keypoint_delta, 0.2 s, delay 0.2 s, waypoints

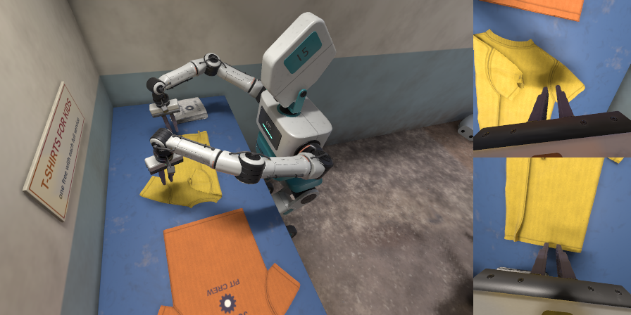R -267 788 848, 15 99 4, -95 15 -26, 20. L -234 779 527, -11 99 6, -80 -6 -59, 20. Base. Camera 858, 6 76 65, 100 -8 0

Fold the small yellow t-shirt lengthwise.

R490501497495503501486501497 L493502493485497499488499511 B499500500
